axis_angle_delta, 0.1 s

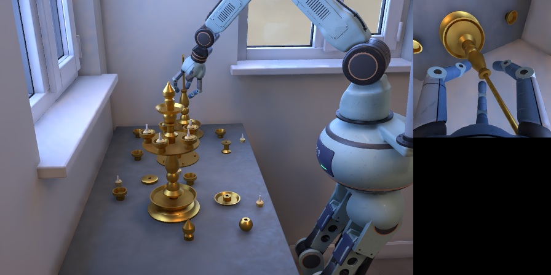R 521 -372 191, 33 -33 -88, 64 -61 47, 46, tips 0 -31 146, 27 15 146, -26 15 147. Base. Camera 521 1183 648, -5 -92 -39, -100 5 -1

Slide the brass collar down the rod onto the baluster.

position: -0.1 0.2 0.6; rotation: 0.00 0.00 1.00 0.5; thumb: 0.0 0.0 0.0; index: 0.0 0.0 0.0; middle: 0.0 0.0 0.0
